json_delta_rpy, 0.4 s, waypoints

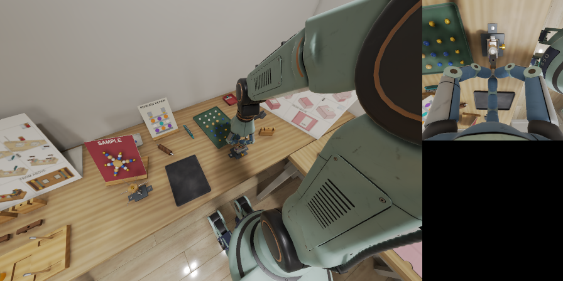R 292 -87 109, 0 -1 -100, -87 50 0, 8, tips 0 -11 133, 11 6 133, -11 6 133. Base. Head -28 55. Camera 44 176 605, 51 -27 -82, -47 -88 0

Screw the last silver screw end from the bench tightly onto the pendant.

{"arm": {"position": {"x": -0.3, "y": 0.1, "z": -0.1}, "rotation": {"roll": 0.0, "pitch": 0.0, "yaw": -1.9}, "grip": 0.00, "thumb": {"thumb_x": 0.0, "thumb_y": 7.2, "thumb_z": -5.2}, "index": {"index_x": -10.5, "index_y": -6.3, "index_z": -8.6}, "middle": {"middle_x": 11.5, "middle_y": -6.5, "middle_z": -8.8}}}
